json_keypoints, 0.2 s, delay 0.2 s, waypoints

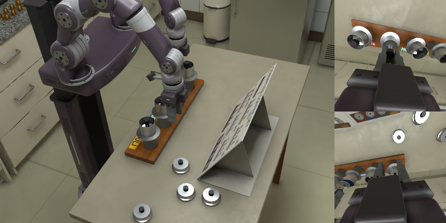R 443 -181 213, 0 0 -100, -1 -100 0, 36. L 346 67 212, -1 0 -100, 0 -100 0, 24. Base. Camera 892 -1071 1137, -35 65 -67, 91 42 -7
{"right": {"points": [443.0, -180.2, 332.9, 442.8, -152.4, 212.8, 442.4, -208.6, 213.0]}, "left": {"points": [346.8, 67.6, 332.0, 346.1, 45.6, 212.1, 346.3, 89.3, 212.0]}, "base": [0.0, 0.0, 0.000]}

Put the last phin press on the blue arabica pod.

{"right": {"points": [443.8, -180.5, 332.6, 443.4, -152.5, 212.6, 443.0, -208.7, 212.6]}, "left": {"points": [340.9, 67.0, 327.1, 340.6, 50.9, 207.1, 340.6, 82.5, 207.1]}, "base": [0.0, -0.7, 0.001]}
